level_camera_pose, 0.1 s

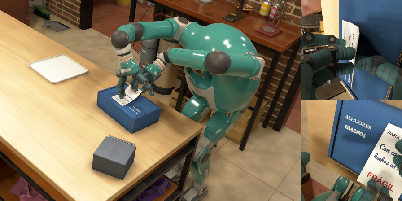R 59 783 1249, 40 90 -17, -82 43 37, 122, tips 0 -70 146, 12 69 147, -12 69 147. L 47 810 1318, -62 54 -57, 39 84 37, 0, tips 0 10 128, 12 -2 130, -12 -3 130. Base. Camera 1716, 8 54 84, 99 -15 0
R515696562540590483418543537122t500500500i500500500m500500500 L512702579438554443539584537000t500500500i500500500m500500500 B500500500

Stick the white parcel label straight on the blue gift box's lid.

R515698562540590483418544537123m500501500 L511702578t500495497i500505497m500504498
